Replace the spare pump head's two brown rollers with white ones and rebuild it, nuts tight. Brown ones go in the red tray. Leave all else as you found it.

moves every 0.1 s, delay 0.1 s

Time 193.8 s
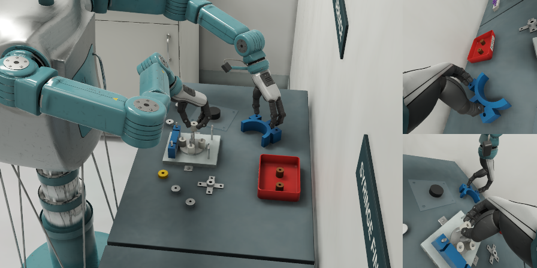C537 R499747584500600500600500509013t515534624i524561625m506561625e473690508 L552751598501600500440500580062t515492625i524415626m506415625e486692666

R500500499
hold
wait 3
R499501500
R499505500
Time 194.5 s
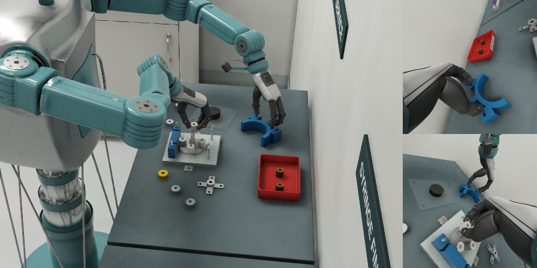C537 R499747583500600500600500509013t515534624i524561625m506561625e473691508 L552751599501600500440500580062t515492625i524415626m506415625e486692666

R499509500
R500514500
R500518500
R500516500e499506503
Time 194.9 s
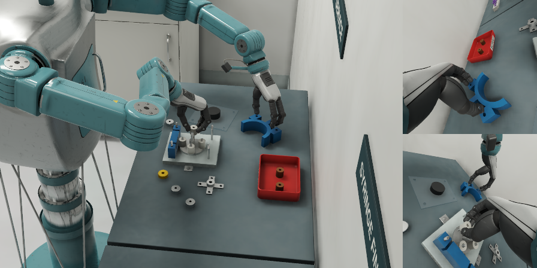C537 R499751583500600500600500509013t515534624i524561625m506561625e472693508 L552751599501600500440500580062t515492625i524415626m506415625e486692666

R500512500
R500506500
hold
hold
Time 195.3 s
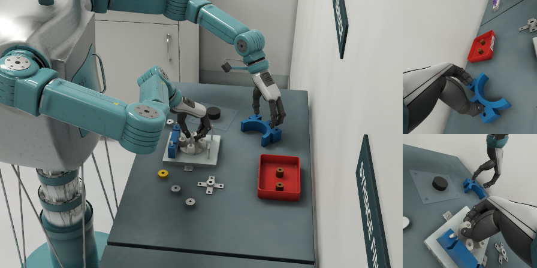C537 R499756584500600500600500509012t515534624i524561625m506561625e472695508 L552751599501600500440500580062t515492625i524415626m506415625e486692666

Rt501511496i499494498m500495498
Rt500504499i500498499m500498499
Rt500499500i500501500m500501500
Rt500499500i500501500
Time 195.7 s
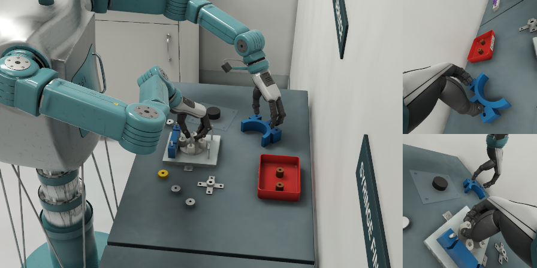C537 R499756583500600500600500509014t515533624i524562625m506562625e472695508 L552751599501600500440500580062t515492625i524415626m506415625e486692666

Rt500499500i500502500m500502500
Rt500498500i500502500m500503500
Rt500494500i500506500m500506500
Rt500493500i500506500m500506500
hold
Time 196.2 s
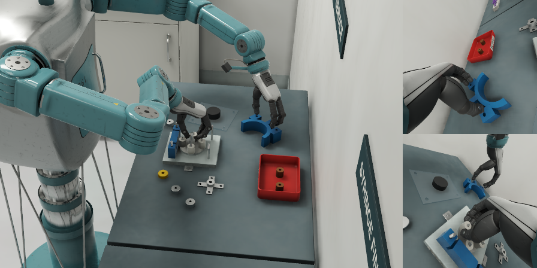C537 R499756583500600500600500509021t515529624i524565625m506566625e472695508 L552751599501600500440500580062t515492625i524415626m506415625e486692666

hold
hold
hold
R500498500
R500490500
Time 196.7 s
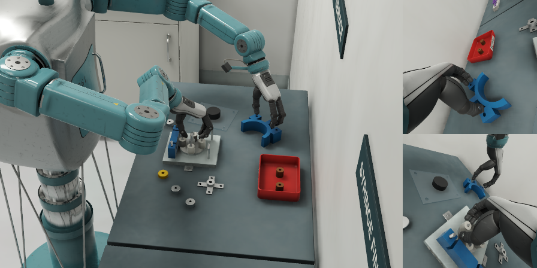C537 R499756583500600500600500509030t515524624i524570625m506570625e472695508 L552751599501600500440500580062t515492625i524415626m506415625e486692666

R500481500
R501470498
R502464493499498500500e502477491
R506473479500492500500e494478473
